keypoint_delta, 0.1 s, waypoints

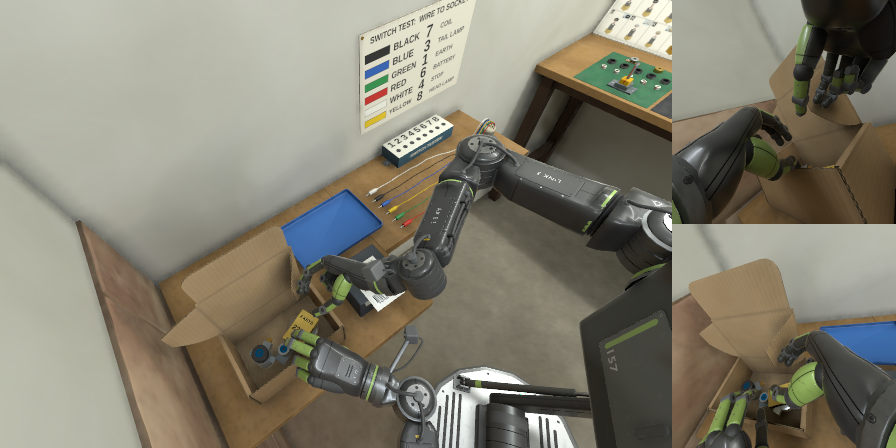R -89 596 259, -68 61 -40, -51 -1 86, 37, tips 15 20 124, 24 71 125, 7 74 125, -10 40 66, -21 39 59. L -111 644 189, -74 54 40, 56 83 -9, 23, tips 15 -28 124, 24 -66 125, 6 -66 125, -10 -40 66, -22 -39 60. Base. Camera 758, -6 81 59, 100 7 0

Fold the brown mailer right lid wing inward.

R518500513508500491500500497t500500500i500502501m500499500r500500500l500500500 L500509501514523496485481501t497526501i500497500m500497500r500500500l501500500 B500500500
